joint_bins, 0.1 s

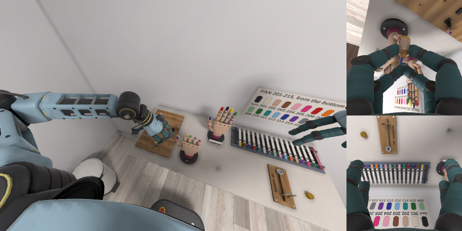R joints 113 72 -93 109 103 -106 -51, 419 -328 316, 0 0 -100, 0 100 0, 112, tips 19 -66 131, 19 66 131, -19 66 131, -19 -66 131. L joints 96 76 -105 139 -97 53 94, 378 142 180, 24 -44 -87, 86 50 -2, 9, tips 18 12 129, 19 -13 131, -19 -5 130, -19 3 130. Torso joints 719. Base. Camera 127 26 617, 63 22 -75, 33 -94 0

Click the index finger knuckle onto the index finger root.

128 128 128 128 128 128 128 255 128 128 128 128 128 128 128 128 128 128 128 128 134 115 136 120 143 134 125 0 128 128 128 128 128 128 128 128 128 128 128 128 128 128 128 128
